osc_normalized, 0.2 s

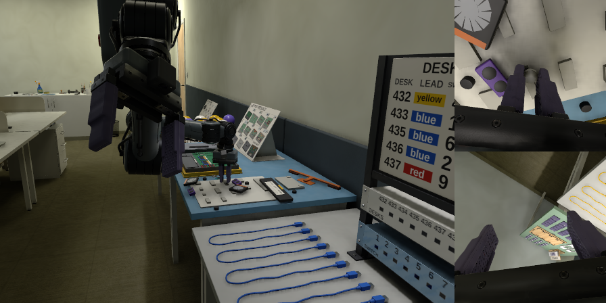R -14 -707 389, -10 -67 -74, 75 43 -49, 94. L 336 169 32, 0 0 -100, -86 50 0, 19. Base. Camera -19 -1100 490, 27 93 -25, 96 -27 1

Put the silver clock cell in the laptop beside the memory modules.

[0.000, 0.000, 0.000, 0.000, 0.000, 0.000, -1.00, -0.013, 0.171, 0.132, 0.000, -0.002, -0.092, 0.69, 0.000, 0.000, 0.000]
